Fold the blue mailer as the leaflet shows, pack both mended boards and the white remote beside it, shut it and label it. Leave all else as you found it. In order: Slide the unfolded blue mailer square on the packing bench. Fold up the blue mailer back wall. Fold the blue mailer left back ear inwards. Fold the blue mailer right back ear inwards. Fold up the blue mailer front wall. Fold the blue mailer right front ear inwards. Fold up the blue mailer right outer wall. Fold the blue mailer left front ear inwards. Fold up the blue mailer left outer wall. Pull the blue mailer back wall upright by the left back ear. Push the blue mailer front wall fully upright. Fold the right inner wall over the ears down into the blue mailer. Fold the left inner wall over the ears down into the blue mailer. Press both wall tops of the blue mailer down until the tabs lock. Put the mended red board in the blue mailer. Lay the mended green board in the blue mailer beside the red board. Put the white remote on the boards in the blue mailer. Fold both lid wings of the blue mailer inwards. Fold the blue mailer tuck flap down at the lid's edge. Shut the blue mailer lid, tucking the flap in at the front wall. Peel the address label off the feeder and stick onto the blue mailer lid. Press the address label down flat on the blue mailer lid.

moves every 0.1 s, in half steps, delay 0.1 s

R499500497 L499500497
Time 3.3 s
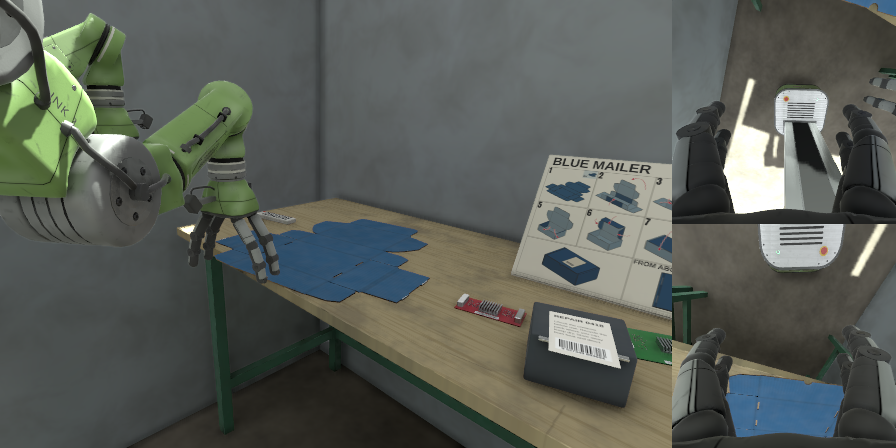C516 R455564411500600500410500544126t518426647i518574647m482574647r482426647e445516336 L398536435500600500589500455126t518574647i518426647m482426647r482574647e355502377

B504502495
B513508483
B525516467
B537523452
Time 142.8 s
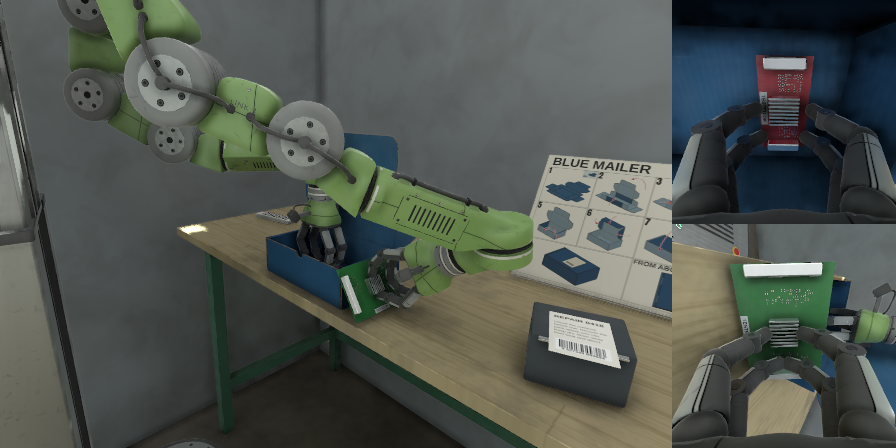C516 R524577423444555562463416540026t519480647i518522646m482505641r482494641e489508384 L492584467500600500433500574047t518531647i518468647m482472646r482529646e415515467

Rt500516495i500479493m500496499r500504499
Rt500515495i500481493m500497499r500503499 Lm500499500
Rt500514496i500483495m500499500r500501500 L497494501
R497500501t500512496i500485495m500501500r500499500 L497484501
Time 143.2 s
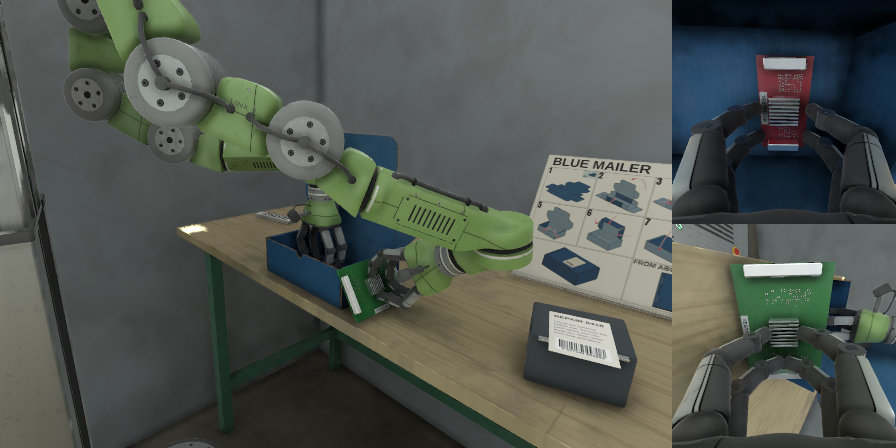C516 R524577423444555562463416540026t519480647i518522647m482506642r482493642e489508384 L492584467500600500433500574047t518531647i518468647m482469647r482530646e415515467

Rt500510497i500487496m500503501r500497501 L497468501
Rt500509497i500489497m500504502r500496501 L496452499
Rt500508497i500490497m500505502r500496501 L498434499
R496496499 L497418501
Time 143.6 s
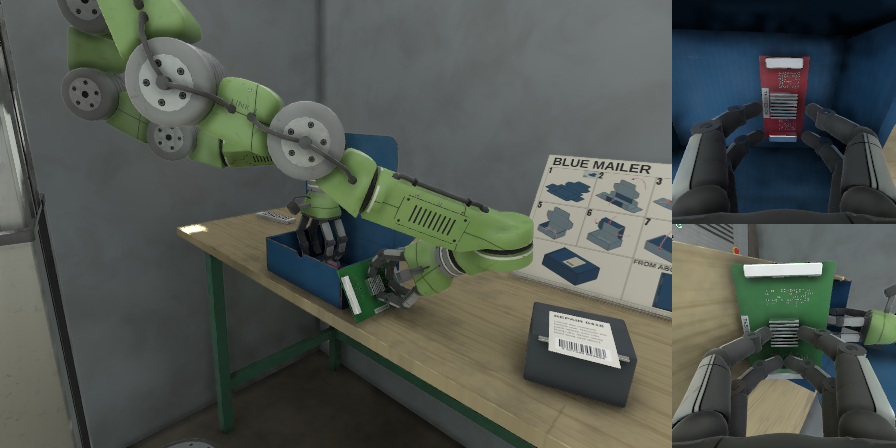C516 R524577424444555562463416540027t519479647i518522647m482508643r482491643e490508384 L492578467500600500433500574047t518531647i518468647m482469647r482531646e414513467

R498492499i500489497m500501501 L494412504
R501484498t500510497i500487496m500498499r500502500 L483428511500504500500
R501472496495500496500t500512496i500483494m500494497r500505498 L467454520499510502500
R501460498484500486500t500513496m500494497r500506498 L444482535499516502500
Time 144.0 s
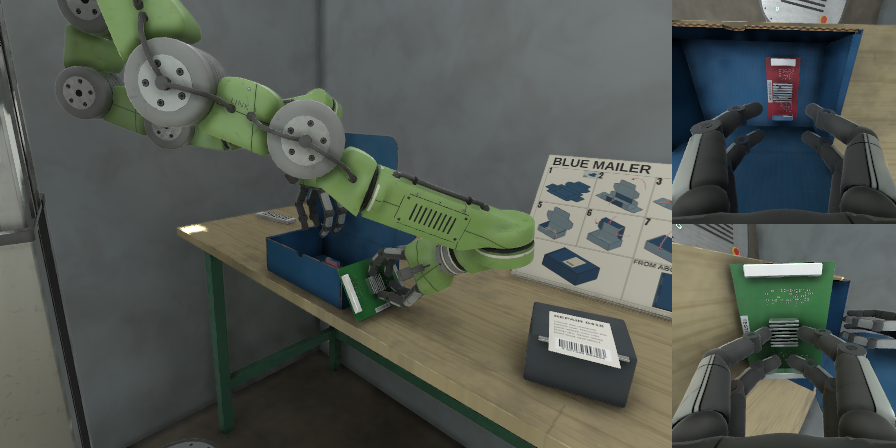C516 R524576423444555562463416540027t519479647i518522647m482511644r482488644e490507384 L491562468501600500434501575047t518531647i518468647m482469647r482531646e413507467

R497448503471500474500t500512496m500497499r500504499 L424500549500522500500
R492440510462500465500i500485495r500501500 L405510561500528500500
R489440519457498461500t500511497m500501501r500499501 L394514572500536500500
R484448530453498459500t500510497i500487496m500502501r500498501 L395518581499542502500
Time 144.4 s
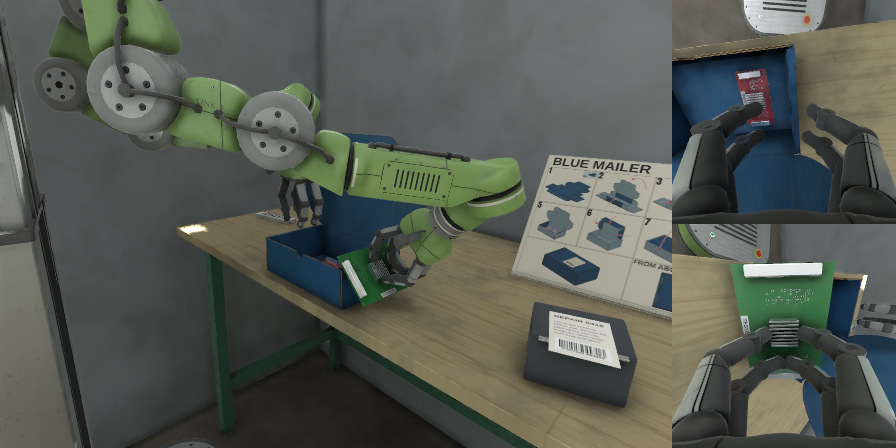C516 R524567423455574550451432555027t519479647i518522647m482507643r482492643e477505386 L477561477501600499446501584047t518531647i518468647m482469647r482531646e400509469

R477460540453500459500i500488496r500497501 L405520589501548503500
R471472549455500460500t500509497i500489497m500503501r500497501 L419522598502556501500
R467482556460500464500t500508497i500490497m500504501r500496501 L434522608502560501500
R463488559468500471500 L452522617502560501500
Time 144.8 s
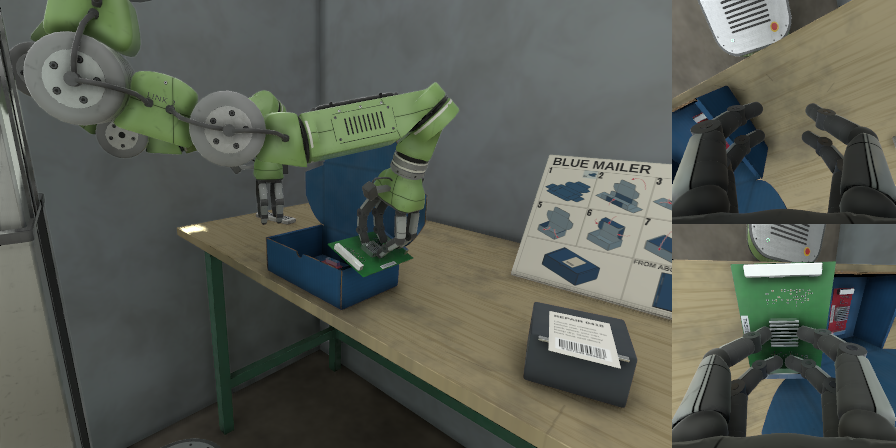C516 R521559430481596521435472571027t519479647i518522647m482509643r482490644e460506392 L457564496501600499477501597047t518531647i518468647m482469647r482531646e386514468

R463494559476500478500m500501500r500499500 L469518625502558501500
R462502556486500486500t500510497i500486496m500498499r500502499 L482516630502554501500
R465506555492500493500t500512496i500482494m500494498r500506498 L492514631503548499500
R467506550495500496500t500513495i500481493m500493497r500507497 L498510632503542499500
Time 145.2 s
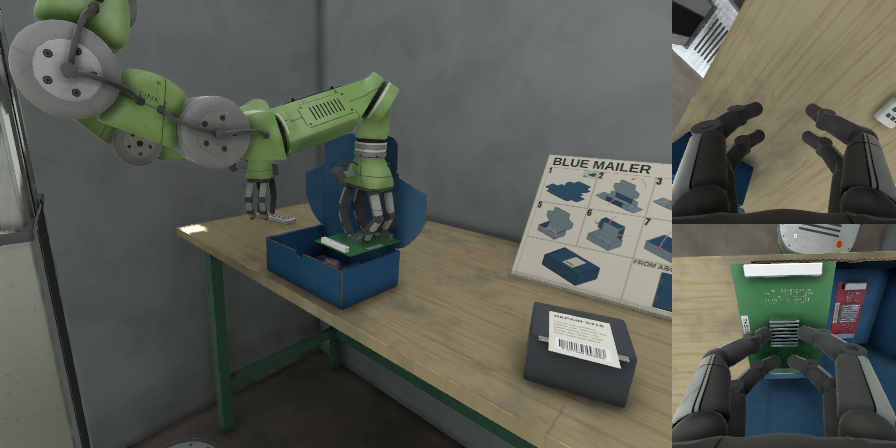C516 R514558442498600503433497574027t519480647i518523647m482511644r482488644e453507396 L449569521500600498519502598047t518531647i518468647m482469647r482531646e391518473

R472504541497500497500t500512496i500482494m500495498r500505498 L500508632504536500500
R482502521i500484495m500499500r500501500 L502506633504532500500
Rt500511496 L503504629503528499500
Rt500510497i500485496m500501501r500499501 L504502621503526499500
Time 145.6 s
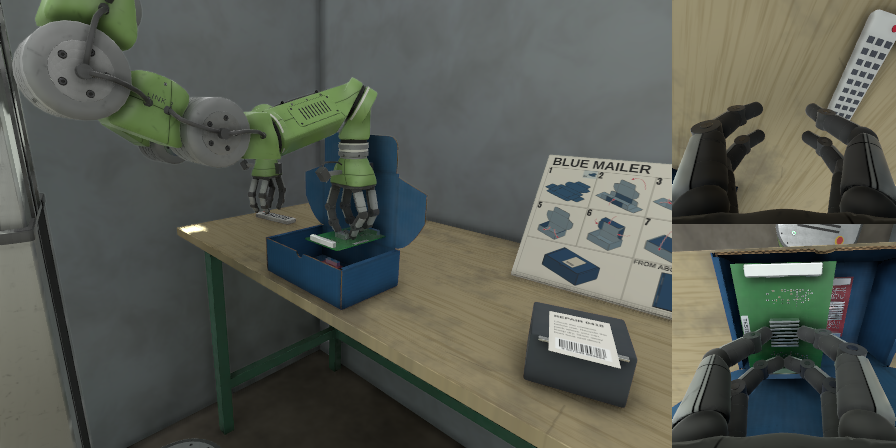C516 R508559451501600499433501574027t519480647i518523647m482507642r482493642e452507398 L449571548500600498545501589047t518531647i518468647m482469647r482531646e401518489

Ri500486495r500499500 L505500606504522500500
Rt500509498i500487496m500502501r500498501 L505500585504518500500
Rt500508498m500503501r500497501 L502498558504512500500
R499498497i500489497m500503501r500497501e500500500 L500498528e510500525
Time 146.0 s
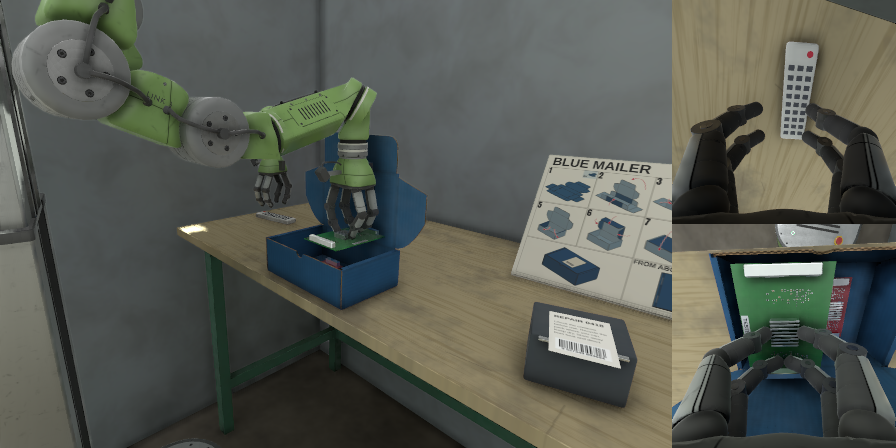C516 R508559451501600500433501574027t519480647i518523647m482508643r482491643e452507398 L450572570500600498559501581047t518531647i518468647m482469647r482531646e408513506

Rt500507498i500490497m500504501r500496501e505508504 L502496507e505504508
Ri500491498m500504501 Le503502503
Rr500497501 L501496498500500500500
Ri500490497m500501500r500499500
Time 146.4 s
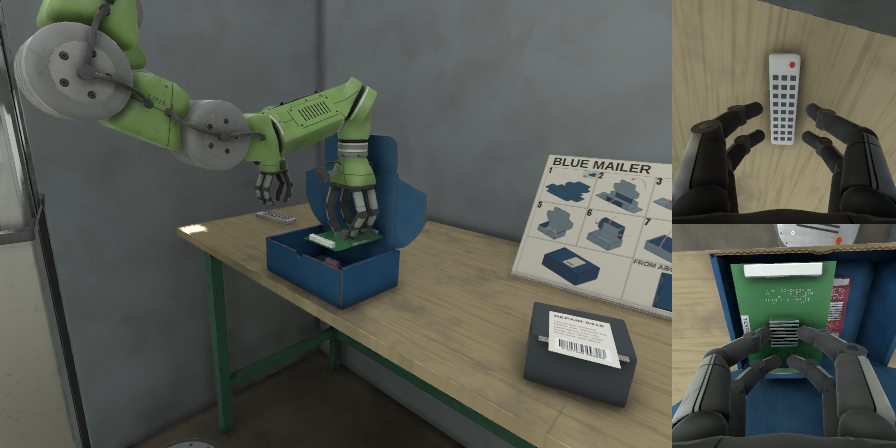C516 R508559451501600500433501574028t519479648i518523647m482511644r482488644e452508398 L450572574501600500561500580047t518531647i518468647m482469647r482531646e409513509

Rt500508497i500488496m500498499r500501499
Ri500487496r500502499
Rt500509497i500487496m500497499r500503499
R501500496t500510497i500485495m500496499r500504499 L501498496
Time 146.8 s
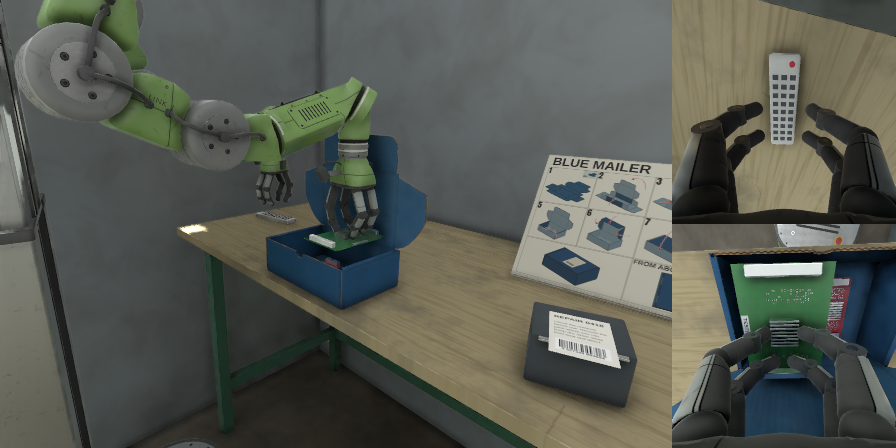C516 R508559451501600500433501574027t519480647i518523647m482511644r482488644e452508398 L450572574500600499561500579047t518531647i518468647m482469647r482531646e409513509

Rt500511496i500483494m500495498r500505498 L502498494
Ri500484495m500497499r500503499
Rt500510497i500486496m500499500r500501500
Rm500502501r500498501
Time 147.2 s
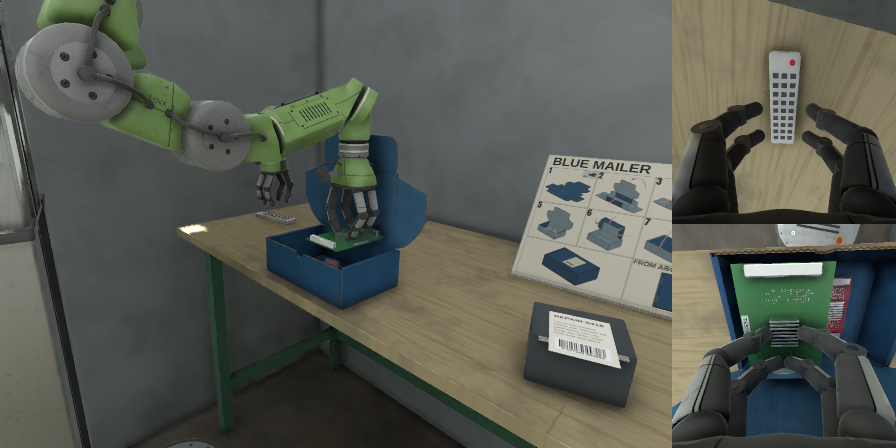C516 R509559450501600500433501574027t519480647i518523647m482507642r482492642e452508398 L450572574500600499561500580047t518531647i518468647m482469647r482531646e409513509

R499498497t500509497i500487496e502488501 Lt500501500m500499500r500502500e502486501
R500512496t500508497i500488496m500503501r500497501e500498500 L499504497t500506500i500494500m500493500r500507500e502484501
R500532496t500508498i500489497m500503501r500497501e500502500 L499514497502500501500e500498500
R500556496e500526500 L497530497t500505500e501506498
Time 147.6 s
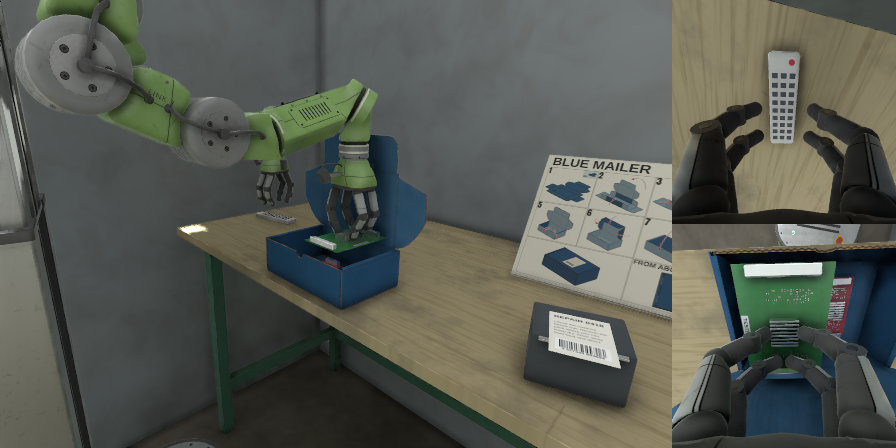C516 R509561450500600500433501574027t519480647i518523647m482509643r482490644e452507398 L450573574500600499561500580053t518534647i518466647m482466647r482534646e409511509

R501566498t500509497i500487496m500499500r500501500 L498532499
R501570498m500499500r500501500 L497534497
R499568497t500508497i500488496 L497530497
R499556497m500501500r500499500 L499524497
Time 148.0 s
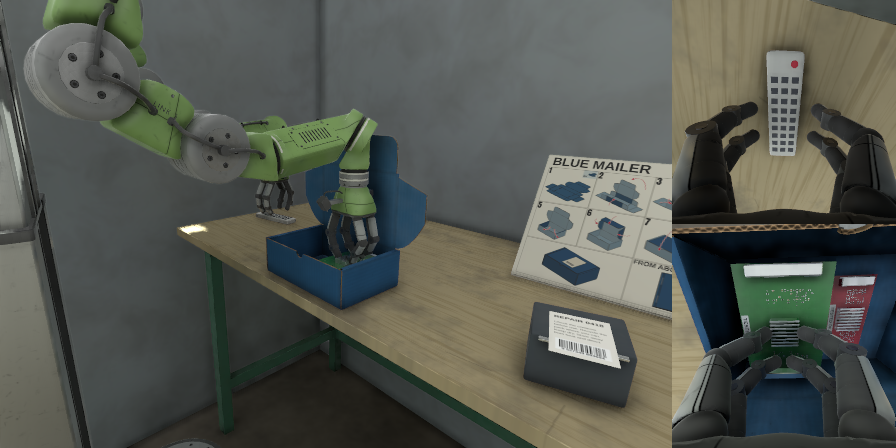C516 R509575450500600500433501574027t519480647i518523647m482510644r482489644e452513398 L450580574500600500561500580059t518538647i518463647m482462647r482537646e409512509

R497540497i500489496 L499518497
R499528497i500488496 L499516497
R499524497t500509497i500487496m500499500r500501500 L499516497
R499514497t500511497i500484495m500497499r500503499 L499510497
